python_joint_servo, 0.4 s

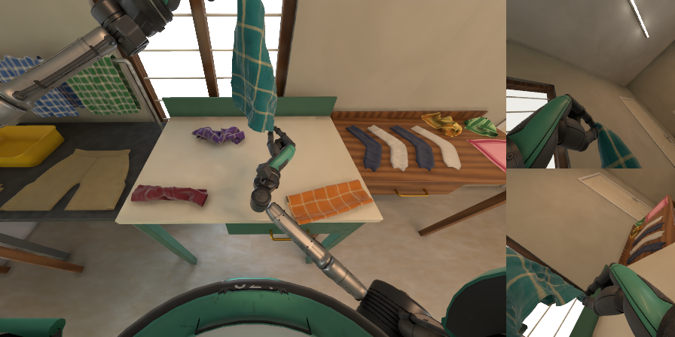R joints 10 10 -45 103 96 67 -7, 517 -63 1066, 95 28 15, 26 -96 10, 0, tips 16 39 125, 18 53 126, 6 45 63, -10 43 56, -22 41 51. L joints 80 50 -65 97 18 26 76, 531 25 1384, 33 -92 -21, -7 20 -98, 0, tips 16 -40 123, 16 -55 124, 7 -45 63, -10 -43 56, -22 -42 51. Torso joints 341. Base. Head 0 48. Camera 96 0 1394, 64 0 -77, 0 -100 0
right.servo_j([0.169, 0.182, -0.789, 1.803, 1.675, 1.172, -0.121])
right.gripper.move(0.000)
right.move_thumb(0.016, 0.039, 0.125)
right.move_index(0.018, 0.053, 0.126)
right.move_middle(0.006, 0.045, 0.063)
right.move_ring(-0.010, 0.043, 0.056)
right.move_little(-0.022, 0.041, 0.051)
left.servo_j([1.394, 0.878, -1.128, 1.696, 0.306, 0.451, 1.320])
left.gripper.move(0.000)
left.move_thumb(0.016, -0.040, 0.123)
left.move_index(0.016, -0.055, 0.124)
left.move_middle(0.007, -0.045, 0.063)
left.move_ring(-0.010, -0.043, 0.056)
left.move_little(-0.022, -0.042, 0.051)
torso.move(0.341)
base.move(0.000, 0.000, 0.000)
head.move(0.001, 0.839)

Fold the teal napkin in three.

right.servo_j([0.134, 0.285, -0.698, 2.010, 1.985, 1.053, -0.467])
right.move_thumb(0.017, 0.055, 0.119)
right.move_index(0.019, 0.038, 0.120)
right.move_middle(0.007, 0.045, 0.063)
right.move_little(-0.021, 0.041, 0.051)
left.servo_j([1.366, 0.962, -1.136, 1.694, 0.302, 0.536, 1.339])
left.move_thumb(0.016, -0.047, 0.121)
left.move_index(0.017, -0.047, 0.121)
left.move_little(-0.021, -0.041, 0.051)
